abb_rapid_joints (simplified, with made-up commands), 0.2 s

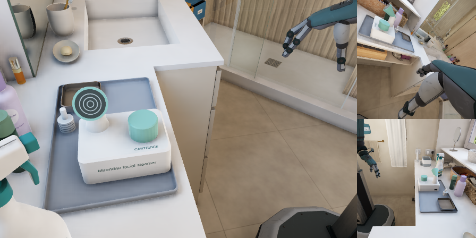R joints 34 70 145 -72 1, 293 -140 1023, 1 0 -100, 83 -56 0, 96, tips 15 -12 123, 21 106 124, 4 106 125. Torso joints 976. Base. Camera 648 415 1344, -8 -75 -66, -100 8 4
MoveAbsJ [33.7,69.5,145.0,-71.5,0.5], v10, fine, tool0;
g_MoveTo 96.0;
Set_thumb [15.0,-12.0,123.1];
Set_index [21.2,105.6,124.3];
Set_middle [4.0,106.3,125.3];
Set_torso [976.2];
Set_base [0.0,0.0,0.0];

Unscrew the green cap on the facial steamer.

MoveAbsJ [33.6,69.4,144.8,-71.1,0.7], v200, fine, tool0;
Set_base [37.3,0.0,0.0];
